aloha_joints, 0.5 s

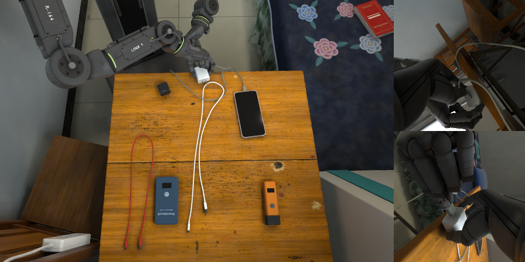R joints 61 13 -112 110 5 -56 32, 361 113 670, 52 -3 -85, 8 100 1, 35, tips 12 12 104, 19 61 105, -1 59 105, -9 36 47, -19 35 42. L joints -40 29 -17 115 143 -22 138, 307 116 672, 98 -12 -14, 12 99 0, 0, tips 12 -36 103, 14 -47 106, 5 -38 53, -9 -36 47, -18 -35 43. Torso joints 611. Base. Camera 827 -133 1551, -30 15 -94, 44 90 0
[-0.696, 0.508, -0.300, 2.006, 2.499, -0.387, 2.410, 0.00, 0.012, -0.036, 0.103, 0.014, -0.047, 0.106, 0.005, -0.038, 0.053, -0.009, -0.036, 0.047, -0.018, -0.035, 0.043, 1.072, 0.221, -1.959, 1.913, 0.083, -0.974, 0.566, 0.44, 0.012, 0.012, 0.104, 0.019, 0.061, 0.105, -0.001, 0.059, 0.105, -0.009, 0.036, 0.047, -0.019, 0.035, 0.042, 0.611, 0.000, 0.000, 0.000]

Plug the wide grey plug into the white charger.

[-0.665, 0.514, -0.310, 2.002, 2.499, -0.368, 2.426, 0.00, 0.019, -0.071, 0.078, 0.023, -0.007, 0.076, 0.005, -0.038, 0.053, -0.009, -0.036, 0.047, -0.018, -0.035, 0.043, 1.069, 0.214, -1.978, 1.924, 0.066, -0.987, 0.592, 0.25, 0.017, 0.057, 0.086, 0.017, 0.038, 0.098, 0.004, 0.039, 0.096, -0.009, 0.036, 0.047, -0.018, 0.035, 0.042, 0.611, 0.000, 0.000, 0.000]
